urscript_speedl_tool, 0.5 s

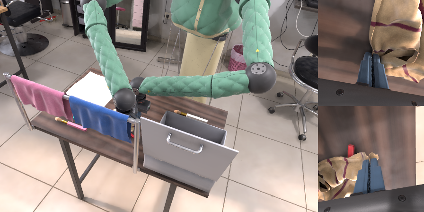R -75 827 669, 0 100 0, -35 0 -94, 2. L -26 879 818, 0 100 0, -94 0 35, 2. Camera 1653, 7 69 72, 100 -10 0

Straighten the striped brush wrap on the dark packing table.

speedl(in_tool([0.001, -0.002, -0.033, 0.00, 0.00, 0.00]), a=5) # right
rq_move(248) # right
speedl(in_tool([-0.001, 0.001, -0.043, 0.00, 0.00, 0.00]), a=5) # left
rq_move(247) # left
